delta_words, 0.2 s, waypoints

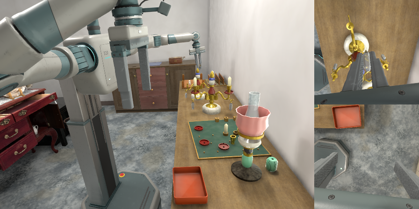R -63 152 468, 0 100 0, -26 0 -96, 128. L 338 335 1626, 10 98 -14, 99 -10 2, 15. Base. Camera 594, -3 37 93, 100 9 0

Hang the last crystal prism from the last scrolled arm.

R down 1 near 1 L left 20 down 50 away 70 tipaway 1 ccw 9 tipleft 4 close 15 B500500500
